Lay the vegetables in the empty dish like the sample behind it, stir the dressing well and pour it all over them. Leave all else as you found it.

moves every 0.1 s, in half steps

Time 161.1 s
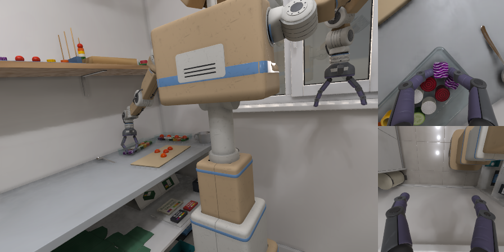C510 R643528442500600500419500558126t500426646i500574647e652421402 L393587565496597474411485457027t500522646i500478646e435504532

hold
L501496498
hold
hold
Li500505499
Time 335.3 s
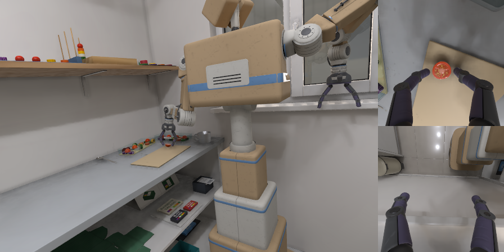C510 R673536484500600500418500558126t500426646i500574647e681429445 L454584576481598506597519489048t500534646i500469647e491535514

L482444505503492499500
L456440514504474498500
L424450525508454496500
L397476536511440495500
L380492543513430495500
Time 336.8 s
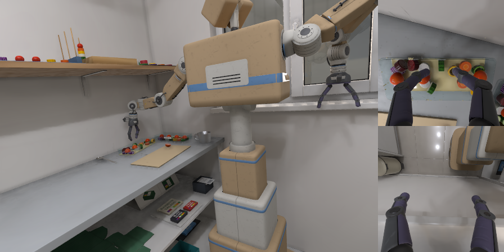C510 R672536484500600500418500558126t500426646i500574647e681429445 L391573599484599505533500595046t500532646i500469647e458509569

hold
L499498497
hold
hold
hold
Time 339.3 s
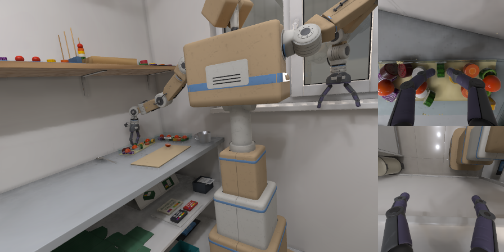C510 R672536484500600500418500558126t500426646i500574647e681429445 L391583599483598506535500594020t500519646i500482647e458510569

Lt500495500i500505500
Lt500495500i500505500
Lt500498499i500502499
Lt500497498i500506497
Lt500497498
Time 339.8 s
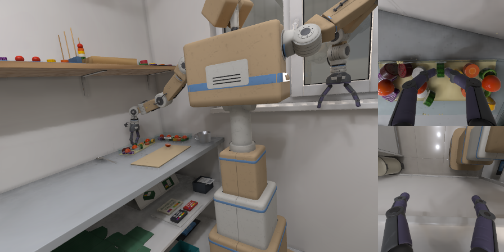C510 R672536484500600500418500558126t500426646i500574647e681429445 L391583599483598506535500594013t500514646i500485646e458510570

L502492497500506500500t500495499i500507498
L505488496500514500500i500506499
L509490494500524500500
L512494494500534500500
L512496494500538500500
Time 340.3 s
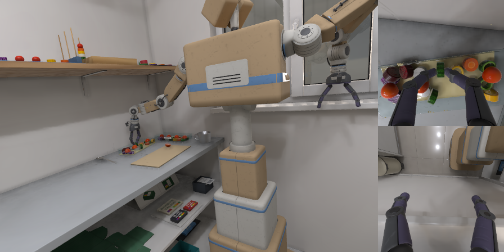C510 R672536484500600500418500558126t500426646i500574647e681429445 L393582599484598508549501587012t500514646i500485647e461513568

L512496494500538500500
L512496494500538500500
L512496494500540500500
L512498494501538498500
L512498494501538498500
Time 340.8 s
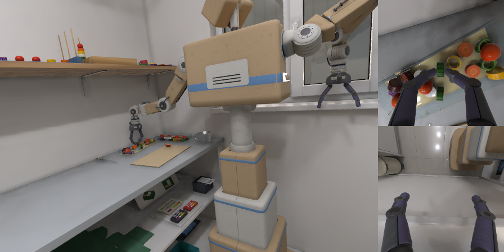C510 R672536484500600500418500558126t500426646i500574647e681429445 L396582598488599512576501565012t500514646i500485647e463518564

L512496494500538500500
L512496494500538500500
L512498494501538498500
L512496494503538499500
L512496494502536501500
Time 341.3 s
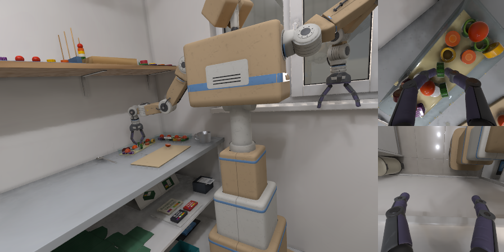C510 R672536484500600500418500558126t500426646i500574647e681429445 L399582597493598516594500535012t500514646i500485647e464520561

L512498494500534500500
L509502494500528500500
L505504496501520498500
L502504497
L499500497500504500500
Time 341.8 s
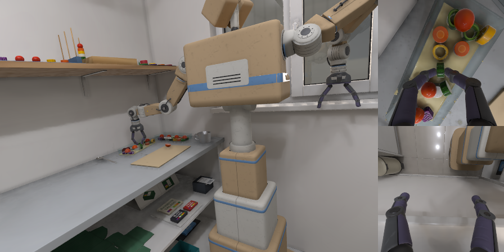C510 R672536484500600500418500558126t500426646i500574647e681429445 L401583596497598518599500514012t500514646i500485647e465521561

hold
hold
Lt500497499i500505498
L501496498t500499499i500502499
Lt500501500i500499500
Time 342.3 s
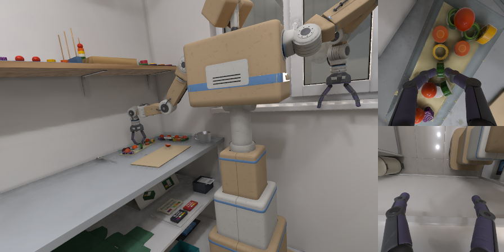C510 R672536484500600500418500558126t500426646i500574647e681429445 L401583596497598517599500514012t500514646i500485647e465521560

Lt500503500i500497500
Lt500505500i500495500
Lt500507500i500494500
Lt500505500i500496500
Lt500502500
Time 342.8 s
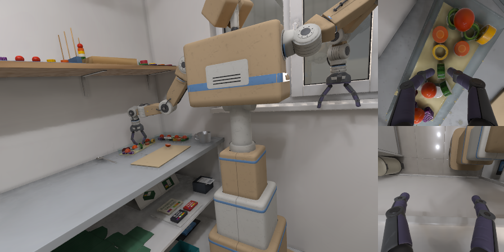C510 R672536484500600500418500558126t500426646i500574647e681429445 L401583596497598517599500514026t500522646i500479647e465521561

hold
L495498497
L490498498
L483494496501500503500
L482490495499500504500
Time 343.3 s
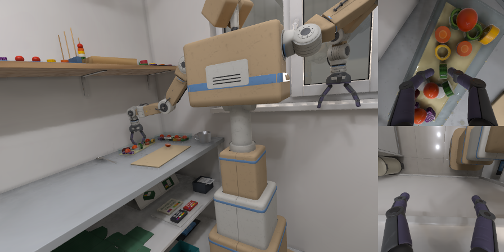C510 R672536484500600500418500558126t500426646i500574647e681429445 L399583596497598517599501514027t500522646i500479647e463519561

L483488496499500504500
L483490496499500504500
L483492496499500504500
L482490495499500504500
L486480495
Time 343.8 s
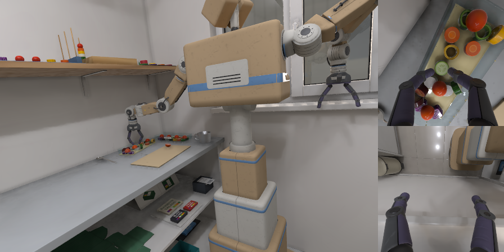C510 R672536484500600500418500558126t500426646i500574647e681429445 L394581596493598516599505514027t500522646i500478647e461518561

L491468496501500503500
L497460498
L502460497
L501472496
L499486497
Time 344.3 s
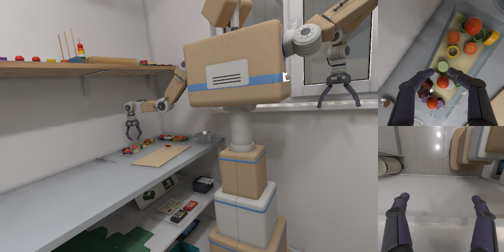C510 R672536484500600500418500558126t500426646i500574647e681429445 L393573595492598517599506514027t500522646i500478647e460518560

L499494497
hold
hold
hold
L511496488495486497500t500497499i500505499
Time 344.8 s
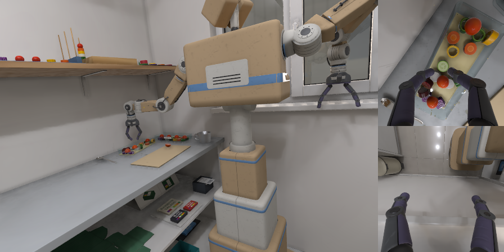C510 R672536484500600500418500558126t500426646i500574647e681429445 L393573595492598517599506514027t500522646i500478647e460517560

L525496478490472493500t500495499i500507498
L541494465484452491500t500497499i500504499
L553494459481440492500t500501500i500499500
L548496463483446493500
L534498472488462496500i500498501
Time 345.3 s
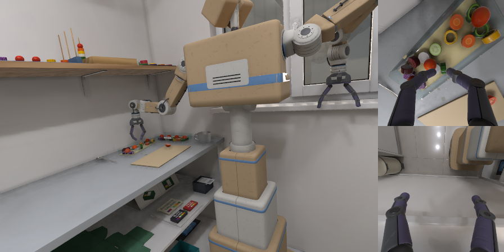C510 R672536484500600500418500558126t500426646i500574647e681429445 L403572587494600501586505551021t500519646i500482646e463523554

L519498484492480497500
R499498497 L507498490497492498500
hold
hold
L501496498500500500500
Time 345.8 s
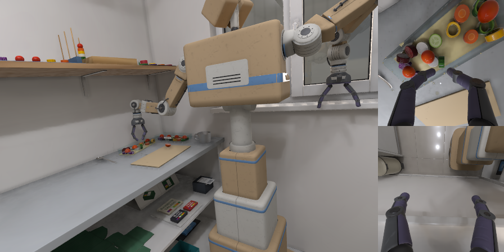C510 R672536484500600500418500558126t500426646i500574647e681429445 L405573585495600497581506558022t500520646i500481647e463523552

hold
hold
L497510498
L497522498500502500500
L498534499
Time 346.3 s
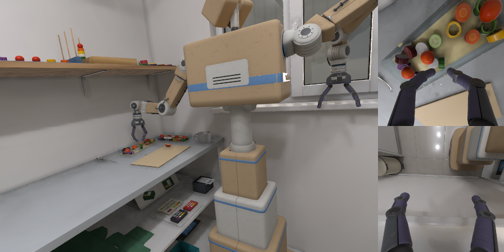C510 R672536484500600500418500558126t500426646i500574647e681429445 L405575586495600497581506558022t500520646i500481647e464523553

L500538500500502500500
L498534499
L499524497
L501512496
L499504497
